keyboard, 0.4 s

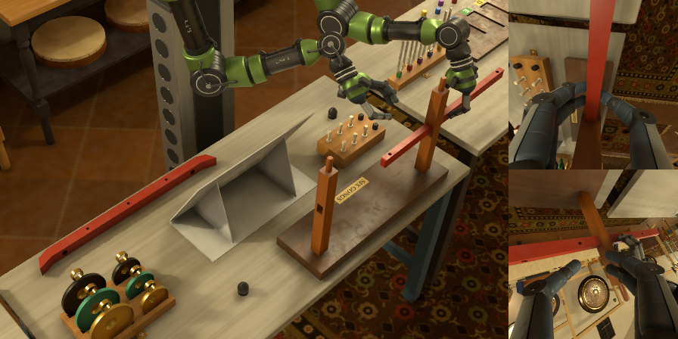R 381 1299 1474, 82 56 -9, 30 -29 91, 34, tips 0 -26 145, 12 25 146, -12 25 146. L 565 1360 1529, -13 99 -6, 67 5 -74, 12, tips 0 15 144, 12 -14 146, -12 -14 146. Base. Camera 1587, 1 72 69, 100 -1 0

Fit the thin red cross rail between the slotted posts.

R> d29 r12 s17 k6 q20 j16 L> x12
